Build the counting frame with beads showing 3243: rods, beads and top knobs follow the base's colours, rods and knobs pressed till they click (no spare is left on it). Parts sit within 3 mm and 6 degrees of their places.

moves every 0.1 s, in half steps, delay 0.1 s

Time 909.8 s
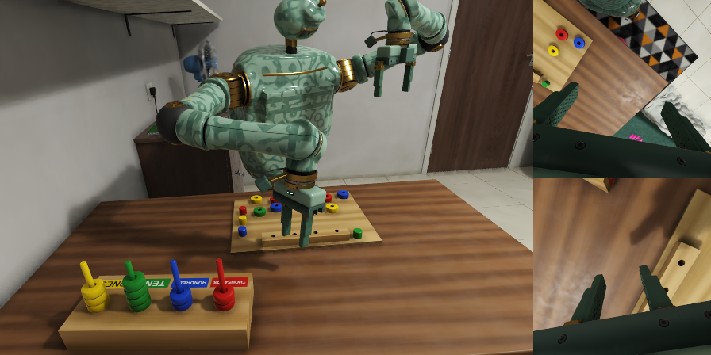C525 R513602388490599490437501577045e452543409 L591540474501600499588500548110e643507519

R574516601502494499500
R571516602502494499500
R567516604502494499500
R559516606
R554516610503496501500
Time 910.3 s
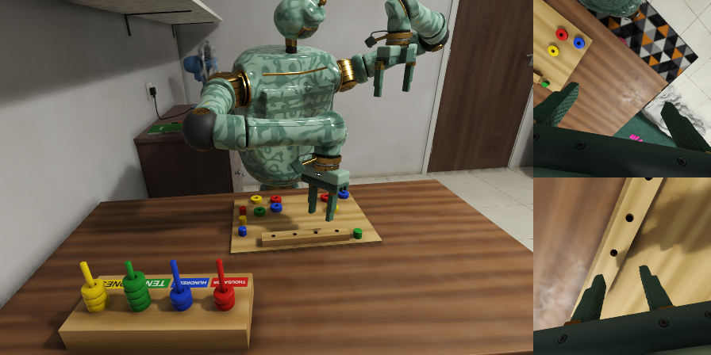C525 R533606420491599490433502574045e468548408 L591540474501600499588500548110e643507519

R547516613501496502500
R539518614500496500500
R528516609
R518514598502498499500
R509512573
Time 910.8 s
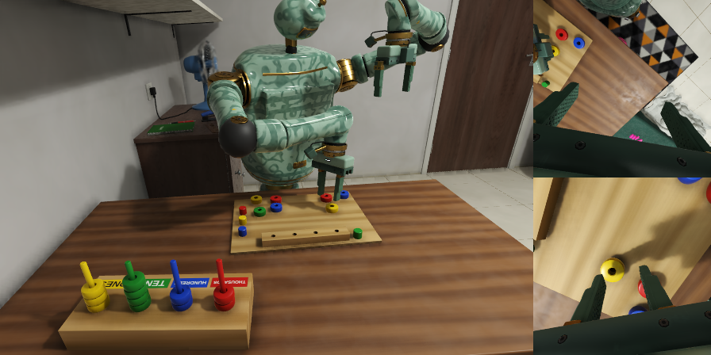C525 R541609446491599489431502572045e486554412 L591540474501600499588500548110e643507519

R502508548
R500506523
R502504506
hold
hold
hold
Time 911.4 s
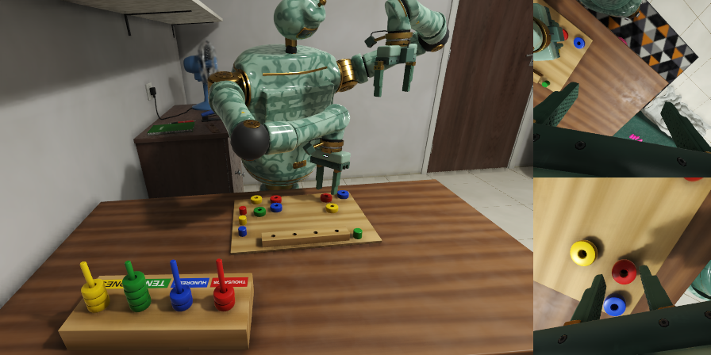C525 R541610453491599490431501572045e490556413 L591540474501600499588500548110e643507519

hold
hold
R504502499
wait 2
R502504499
hold
R503510501
R503524503
R503532501
